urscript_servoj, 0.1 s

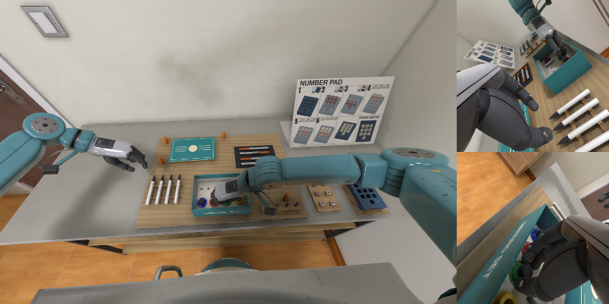R joints 65 35 -96 115 52 -42 -6, 348 -11 854, 16 2 -99, 0 100 2, 21, tips 15 28 124, 24 64 125, 6 65 125. L joints 38 58 -32 94 108 -77 -69, 436 275 953, 2 -20 -98, -7 98 -20, 17, tips 15 -25 125, 15 -70 125, 6 -43 74. Torso joints 342. Base. Camera 132 -5 1392, 62 -4 -78, -6 -100 0
servoj([1.1417, 0.6056, -1.6670, 2.0130, 0.9024, -0.7380, -0.0961]) # right
rq_move(198) # right
set_thumb([0.015, 0.028, 0.124]) # right
set_index([0.024, 0.064, 0.125]) # right
set_middle([0.006, 0.065, 0.125]) # right
servoj([0.6686, 1.0042, -0.5630, 1.6322, 1.8846, -1.3370, -1.2113]) # left
rq_move(210) # left
set_thumb([0.015, -0.025, 0.125]) # left
set_index([0.015, -0.070, 0.125]) # left
set_middle([0.006, -0.043, 0.074]) # left
set_torso([0.342])
set_base([0.000, 0.000, 0.0000])

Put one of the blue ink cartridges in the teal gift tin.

servoj([1.1623, 0.6121, -1.6556, 2.0408, 0.9193, -0.7610, -0.0855]) # right
rq_move(199) # right
set_thumb([0.014, 0.028, 0.124]) # right
set_index([0.024, 0.065, 0.125]) # right
set_thumb([0.015, -0.025, 0.124]) # left
set_index([0.015, -0.069, 0.125]) # left
